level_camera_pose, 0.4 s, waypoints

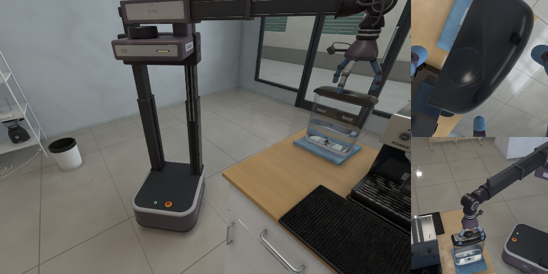R 515 220 698, 1 100 1, 81 -2 59, 130, tips 0 -73 147, 64 36 147, -63 36 147. Camera 482, -1 52 85, 100 2 0
R629555425501600501581498559130t500500500i500500500m500500500

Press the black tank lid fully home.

R620555418500600500581500559130i499500500
